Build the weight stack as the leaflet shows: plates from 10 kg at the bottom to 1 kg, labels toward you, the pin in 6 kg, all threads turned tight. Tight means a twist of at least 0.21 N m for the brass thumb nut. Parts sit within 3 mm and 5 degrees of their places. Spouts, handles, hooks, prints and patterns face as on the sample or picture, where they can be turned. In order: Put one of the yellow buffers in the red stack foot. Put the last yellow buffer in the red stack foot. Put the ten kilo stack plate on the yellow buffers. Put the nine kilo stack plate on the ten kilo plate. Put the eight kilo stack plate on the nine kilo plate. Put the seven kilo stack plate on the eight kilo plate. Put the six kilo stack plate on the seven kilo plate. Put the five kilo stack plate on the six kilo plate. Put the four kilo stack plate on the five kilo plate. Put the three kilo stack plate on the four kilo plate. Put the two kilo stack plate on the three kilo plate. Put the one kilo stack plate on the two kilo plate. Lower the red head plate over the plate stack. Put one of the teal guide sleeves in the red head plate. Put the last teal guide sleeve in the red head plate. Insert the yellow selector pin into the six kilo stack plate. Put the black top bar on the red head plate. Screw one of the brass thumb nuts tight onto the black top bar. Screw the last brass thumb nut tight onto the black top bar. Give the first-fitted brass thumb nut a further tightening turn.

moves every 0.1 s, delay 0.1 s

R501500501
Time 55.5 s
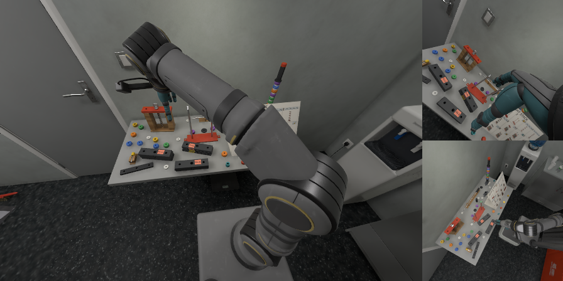C549 R468566345500600500490500599081t513490603i518589604m503590605e529545270

R501497501
R501490501e500491500
R501481501e500482500
R501473501e500475500
R501470501e499474501
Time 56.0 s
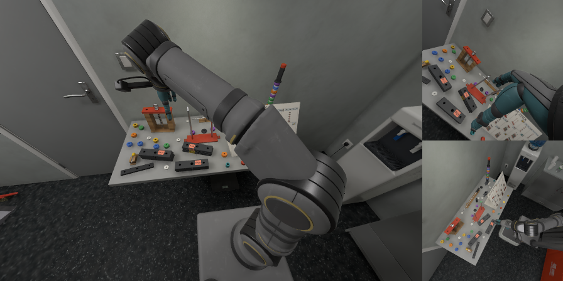C549 R468565345500600500490500599081t513490603i518589604m503590605e529544271

R501471501e499474501
R501477500e501474499
R501485500e502479498
hold
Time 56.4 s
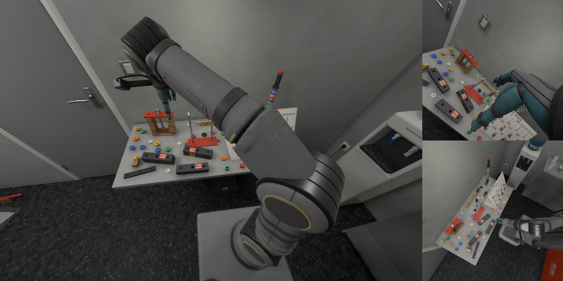C549 R468565345500600500490500599081t513490603i518589604m503590605e529545271

hold
hold
hold
hold
hold
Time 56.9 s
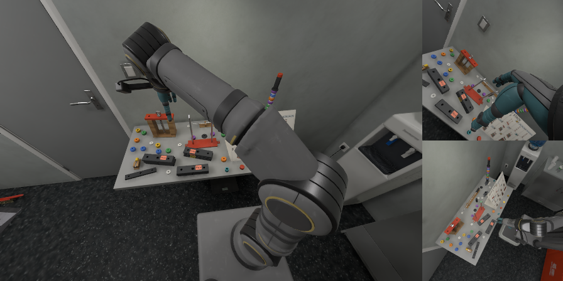C549 R468566345500600500490500599081t513490603i518589604m503590605e529545270

B502505500
B504513500
B507522500
B509529500
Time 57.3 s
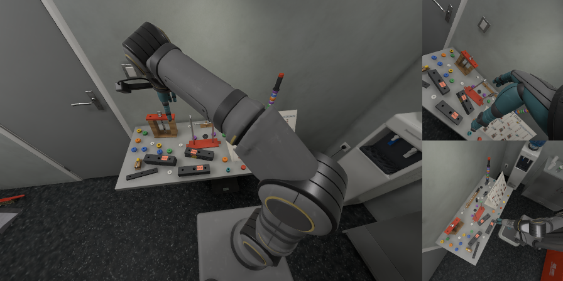C549 R468566345500600500490500599081t513490603i518589604m503590605e529546271

B511537501
B514544501
B516550500
B517555500
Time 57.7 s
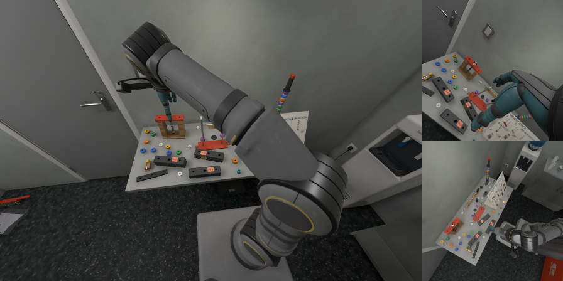C549 R468565345500600500490500599081t513490603i518589604m503590605e532545270

B518560501
B520564501
B521566501
B521567500
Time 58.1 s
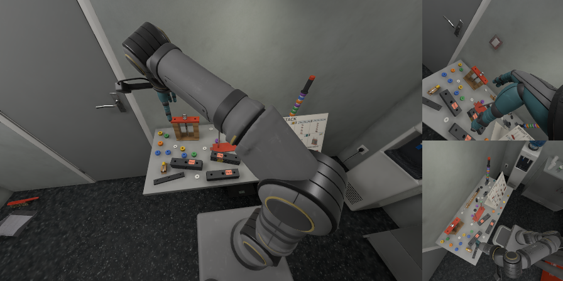C549 R468566345500600500490500599081t513490603i518589604m503590605e529545270

B520566500
B520565501
B520563501
B519560501
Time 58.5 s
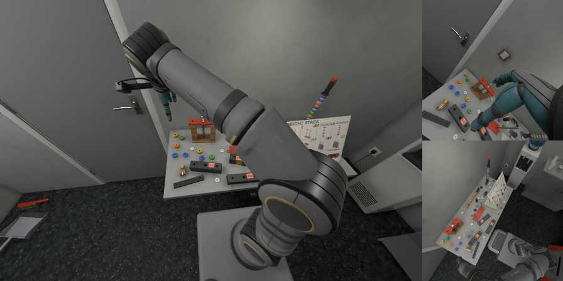C549 R468566345500600500490500599081t513490603i518589604m503590605e533545270

B517556500
B516551500
B514545500
B512538501
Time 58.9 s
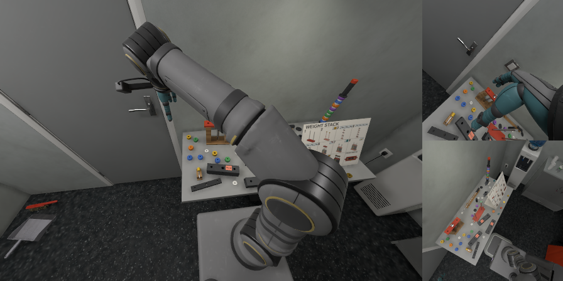C549 R468566345500600500490500599081t513490603i518589604m503590605e530545270

B509530501
B507522500
B504514500
hold
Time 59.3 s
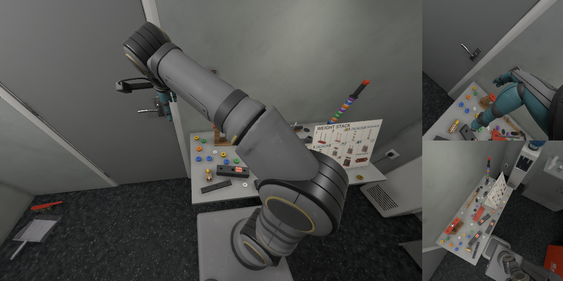C549 R469566345500600500490500599081t513490603i518589604m503590605e530545270

hold
hold
hold
hold
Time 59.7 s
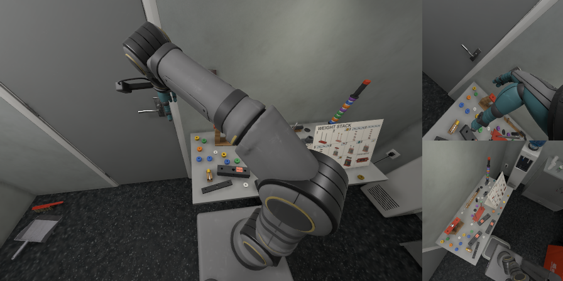C549 R468566345500600500490500599081t513490603i518589604m503590605e529545270

R506511506500502501500t500505501i500495501m500494500
R513523511500505503500t500511501i500489501m500489500
R520537516500508505500t500511501i500488501m500488500
R524546520500510506500t500512500i500489500m500488500
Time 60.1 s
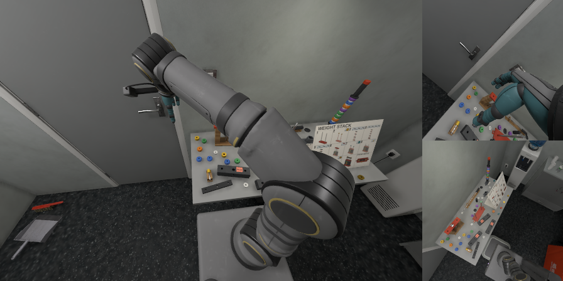C549 R470571347498600500493500600071t513497605i518580606m503582605e530545270

R526552522500511507500t500505500i500498500m500499500
R527553523500511507500t501518500i500490500m500494500
R527553522500510507500t500503500i500497500m500497500
R528553522500509506500t500512499i500493500m500494500
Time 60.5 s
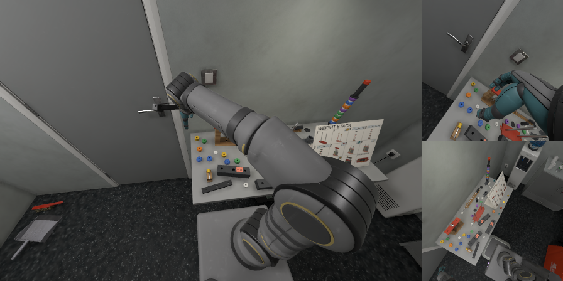C549 R479589355490599501507499600049t513511605i518571606m503574605e534545267

R528554522500508506500t500495500i500502500m500499500
R528553522500507506500t500495500
R528553522501507506500
R528553522501506506500
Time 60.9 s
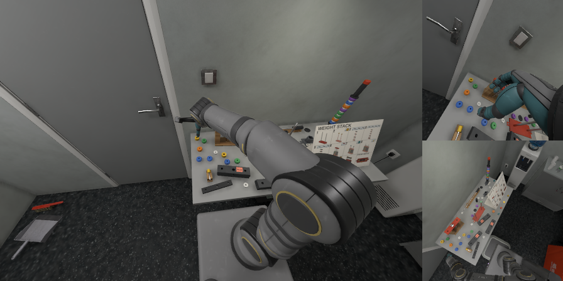C549 R490611363481598503518500598051t513508605i518571606m503572605e533545269

R528553522501506506500
R528553521501505506500
R528553521501505506500
R528554521502504507500
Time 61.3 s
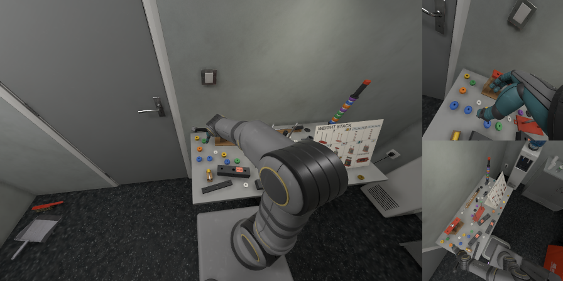C549 R500631371474597506524501597052t513507605i518571606m503572605e530546278

R527554521502504507500
R527554521502503508500
R527554521503502508500
R527554521503502509500
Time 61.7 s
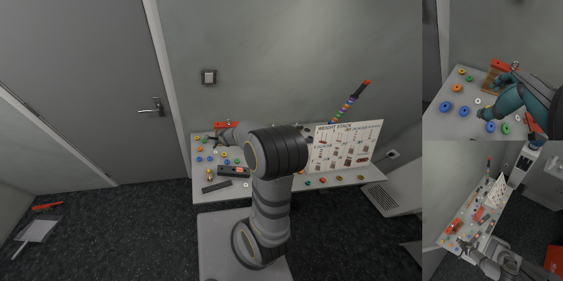C549 R509651378466593509528501596052t513507605i518571606m503572605e528552294

R526554521503501509500
R525555520503501509500
R525555520504500510500
R523554519504500509500
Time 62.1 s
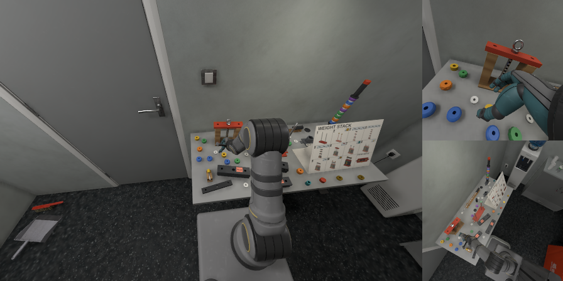C549 R518671386455589513529501596052t513507605i518571606m503572605e534564312

R519550515503500507500
R512543510502500505500
R506527504
R502512501
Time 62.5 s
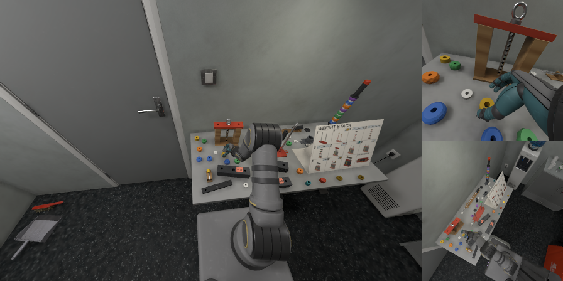C549 R523686390449585515529500596052t513507605i518571606m503572605e539576321

hold
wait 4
R501499501
hold
hold
